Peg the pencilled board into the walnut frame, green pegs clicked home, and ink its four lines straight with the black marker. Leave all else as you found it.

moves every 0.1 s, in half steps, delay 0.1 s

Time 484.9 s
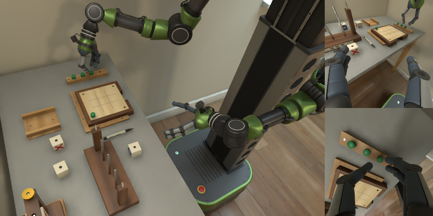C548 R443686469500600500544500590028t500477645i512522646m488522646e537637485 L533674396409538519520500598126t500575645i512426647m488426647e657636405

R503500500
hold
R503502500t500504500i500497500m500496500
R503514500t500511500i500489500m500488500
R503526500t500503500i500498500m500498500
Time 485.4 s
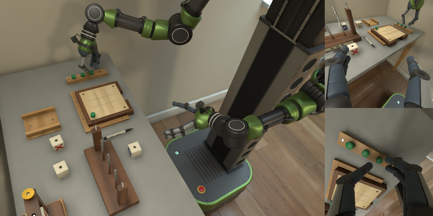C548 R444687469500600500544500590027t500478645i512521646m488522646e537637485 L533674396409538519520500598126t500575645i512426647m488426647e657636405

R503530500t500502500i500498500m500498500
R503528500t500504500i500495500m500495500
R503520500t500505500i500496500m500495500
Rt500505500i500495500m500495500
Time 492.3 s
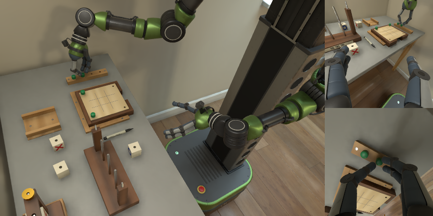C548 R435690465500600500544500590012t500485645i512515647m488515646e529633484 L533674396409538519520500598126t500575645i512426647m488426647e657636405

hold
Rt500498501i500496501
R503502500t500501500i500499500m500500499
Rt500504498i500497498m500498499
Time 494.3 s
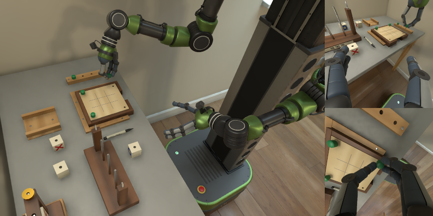C548 R468682454499600500544500590008t500488645i512513646m488513646e560642483 L533674396409538519520500598126t500575645i512426647m488426647e656636405

Rt500504498
hold
R503502500
R503500500
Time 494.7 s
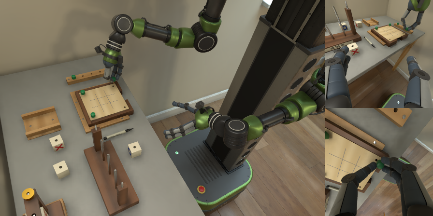C548 R471684453500600500544500590009t500487645i512513646m488513646e563642484 L533674396409538519520500598126t500575645i512426647m488426647e656636405

hold
hold
R500502489506500497500t500508497i500492497m500493498
R498504480511500495500t500513494i500488495m500489496
R498504480t500514494i500488495
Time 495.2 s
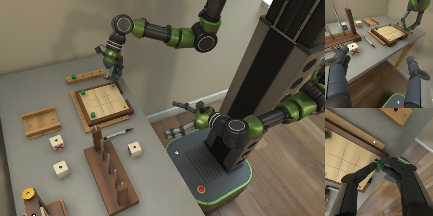C548 R471685452500600501544499590008t500487645i512513646m488513646e563642484 L533674396409538519520500598126t500575645i512426647m488426647e656636405

R499504487
R500506494
R501508499
R501510501
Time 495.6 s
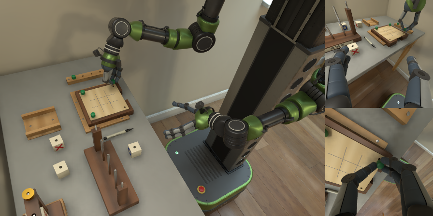C548 R471686450502600505544494590007t500488644i512512646m488512646e560642483 L533674396409538519520500598126t500575645i512426647m488426647e656636405

R501512501
R501516501
R503516500
R503516500
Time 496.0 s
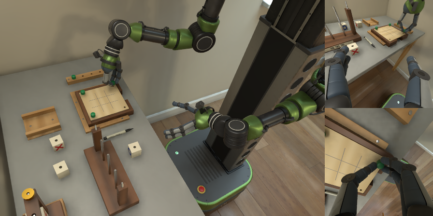C548 R471688450502600505544494590007t500488644i512512646m488512646e560642483 L533674396409538519520500598126t500575645i512426647m488426647e656636405

R503514500i500487495m500489495
Rt500515493i500486494m500487495
Rt500517491i500484493m500486493
Rt500519491m500485494
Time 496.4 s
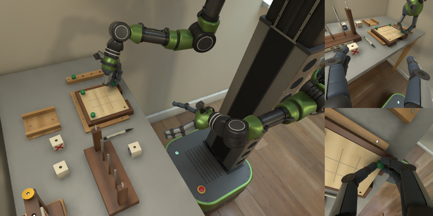C548 R471690450502600505544494590006t500488644i512512646m488512646e561642483 L533674396409538519520500598126t500575645i512426647m488426647e656636405

Ri500483493
Rm500485494
R501504501
R501502501t500510496i500491497m500492497
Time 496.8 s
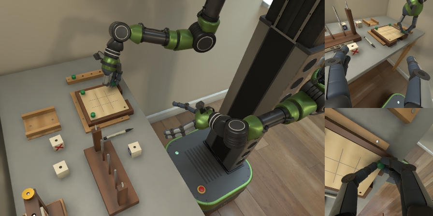C548 R471690450502600505544494590006t500489644i512512646m488512645e561642483 L533674396409538519520500598126t500575645i512426647m488426647e656636405

R501500501t500499500i500499500m500499500
Rt500499500i500501500m500501500
Rt500498500i500503500m500503500
R503486500t500497500i500504500m500504500
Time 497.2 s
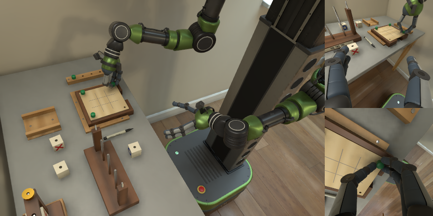C548 R471690450502600505544494590009t500487644i512514646m488513646e561642483 L533674396409538519520500598126t500575645i512426647m488426647e656636405

R503460500t500493500i500507500m500507500
R486446502t500492500i500507500m500507500
R457450510t500494501
R422466519497500500500m500503501
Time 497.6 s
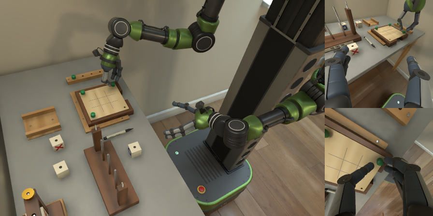C548 R470684450502600505544495590023t500480644i512520646m488520646e560642483 L533674396409538519520500598126t500575645i512426647m488426647e656636405

R390482526496500501500t500498501
R367492531
R357496535496500504500
R355498535496500504500
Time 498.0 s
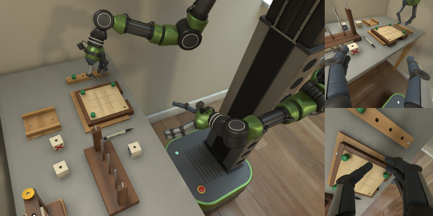C548 R452682454502600503544496590028t500477645i512522646m488522647e546639481 L533674396409538519520500598126t500575645i512426647m488426647e656636405

R359498534496500504500
R380510530496500504500
R419526522
R456534511
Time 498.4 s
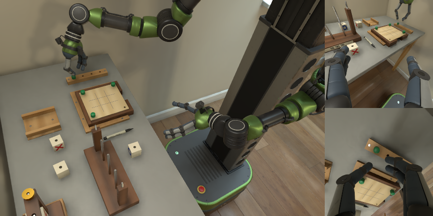C548 R430683459501600501544499590028t500477645i512522646m488522647e525631481 L533674396409538519520500598126t500575645i512426647m488426647e657636405

R483524505
hold
hold
hold
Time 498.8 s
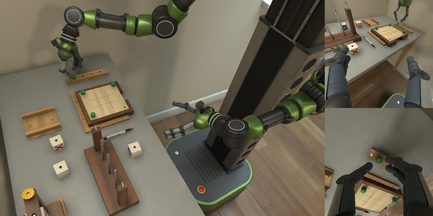C548 R426687460500600500544500590028t500477645i512522646m488522647e520629482 L533674396409538519520500598126t500575645i512426647m488426647e657636405

hold
R503514500t500508500i500492500m500491500
R503526500t500511500i500489500m500488500
R503532500t500501500i500499500m500498500
R501528501t500505498i500496499m500496498
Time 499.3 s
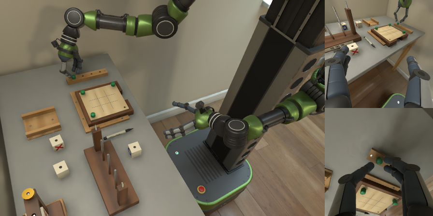C548 R426689460500600500544500590016t500483646i512517647m488516647e520629482 L533674396409538519520500598126t500575645i512426647m488426647e657636405

R501520501t500502500i500498500m500499500
R503512500t500505499i500496499m500495499
Rt500506498i500495499m500494499
Rt500508497i500495498m500493498
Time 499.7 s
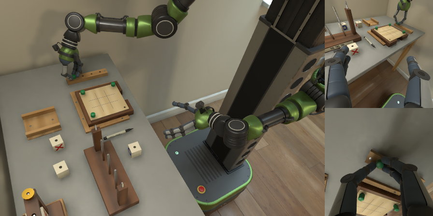C548 R426693460500600500544500590011t500486645i512514646m488513647e520628482 L533674396409538519520500598126t500575645i512426647m488426647e657636405

hold
R503498500
R503484500m500494498
R503468500
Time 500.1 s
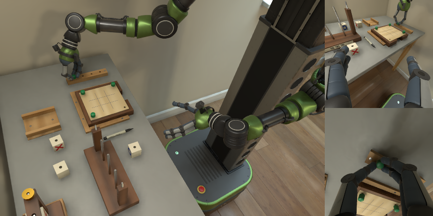C548 R426693460500600500544500590008t500487645i512513646m488512646e520628482 L533674396409538519520500598126t500575645i512426647m488426647e657636405

R501454501
R504446499
R519444491
R539448477
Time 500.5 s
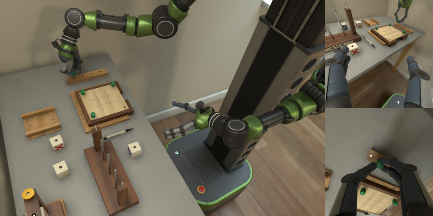C548 R426687460500600500544500590008t500487645i512513646m488512646e521629482 L533674396409538519520500598126t500575645i512426647m488426647e657636405

R572464457
R604480438
R627492425
R635498419
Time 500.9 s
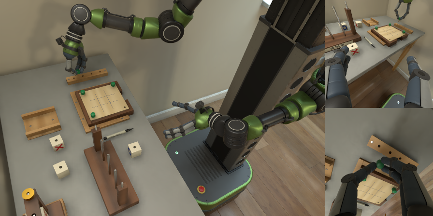C548 R435681454500600500544500590008t500487644i512513646m488512646e529633480 L533674396409538519520500598126t500575645i512426647m488426647e657636405

R638500417
R640500418
R640500418
R638502419
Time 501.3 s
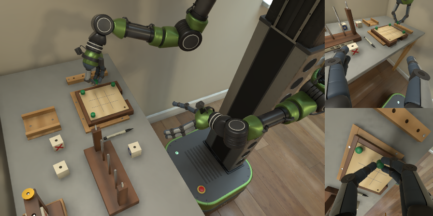C548 R457681441499600501544500590008t500487644i512513646m488512646e547640479 L533674396409538519520500598126t500575645i512426647m488426647e657636405

R635502422
R625504426
R598514444
R565522464
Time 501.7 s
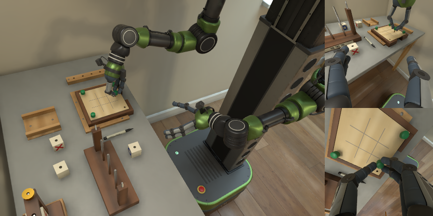C548 R479681428499600501544500590008t500487644i512513646m488512646e563642482 L533674396409538519520500598126t500575645i512426647m488426647e657636405

R535522481
hold
R504506499499502499500
R503500500
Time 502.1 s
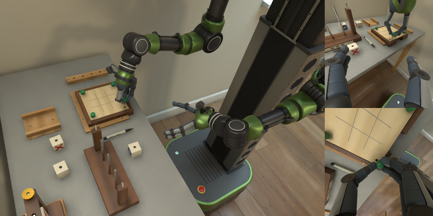C548 R487684423500600501544500590008t500487644i512513646m488512646e567642484 L533674396409538519520500598126t500575645i512426647m488426647e656636405

hold
R501498501
hold
Ri500496499m500493497
hold
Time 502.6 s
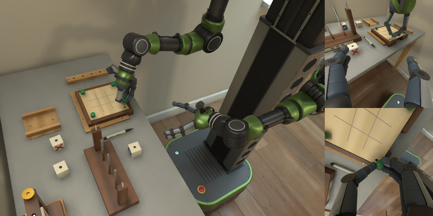C548 R487685423500600500545500589008t500487644i512513646m488512646e567642484 L533674396409538519520500598126t500575645i512426647m488426647e656636405

hold
R499500490504500499500t500512495i500491497m500489495
R498500483507500499500t500519490i500485494m500483492
R498502483t500520490
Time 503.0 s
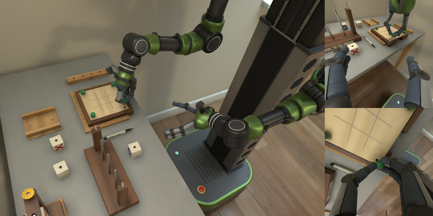C548 R487685423500600501545499589007t500488644i512513646m488511646e567642484 L533674396409538519520500598126t500575645i512426647m488426647e656636405

R500506489i500485494
R499506496i500484493
R501506499i500483493
R501510501
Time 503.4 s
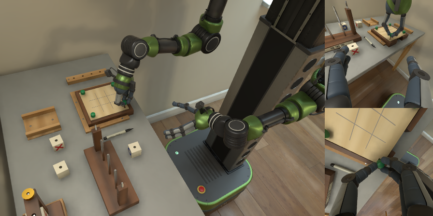C548 R486686421501600503545497589005t500489643i512513646m488510645e565642482 L533674396409538519520500598126t500575645i512426647m488426647e656636405

R501512501
R501516501
R501516501
R501516501
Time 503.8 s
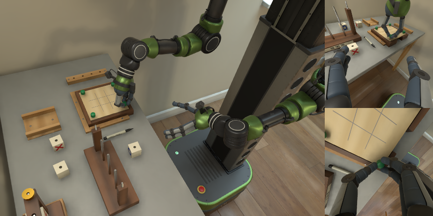C548 R486688421501600503545497589005t500489643i512513646m488510645e565642482 L533674396409538519520500598126t500575645i512426647m488426647e656636405

R503514500
R500512500t500517492
hold
hold
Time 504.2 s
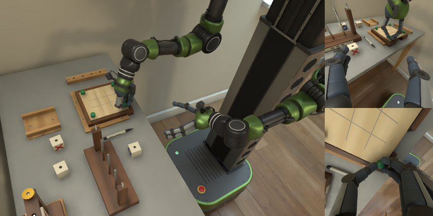C548 R487689421501600503545497589005t500489643i512513646m488510645e565642482 L533674396409537519520500598126t500575645i512426647m488426647e656636405

hold
R500502500t500513494i500487494m500489495
R500500500t500504498i500495498m500496498
Rt500499500i500501500m500501500
R501496501t500498500i500502500m500502500
